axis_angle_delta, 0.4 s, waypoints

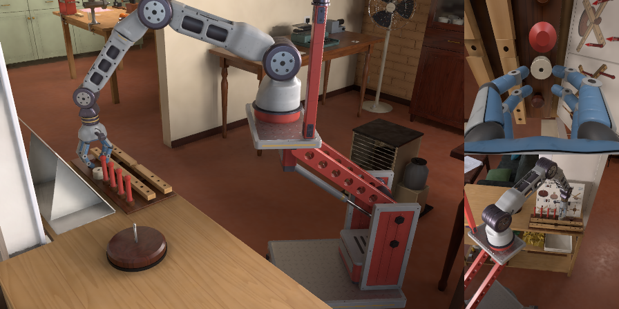R 879 -17 814, 0 0 -100, 78 62 0, 36, tips 18 -27 146, 18 25 145, -18 25 145, -18 -25 145. Base. Camera 471 1413 1548, -6 -89 -45, -100 6 1

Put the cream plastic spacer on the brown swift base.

position: -0.4 0.4 0.0; rotation: 0.12 0.73 -0.67 0.2; gripper: 4.1; thumb: 0.0 -0.1 0.1; index: 0.0 0.4 0.1; middle: 0.0 0.4 0.1; ring: 0.0 -0.4 0.1
base: 0.0 0.0 0.0
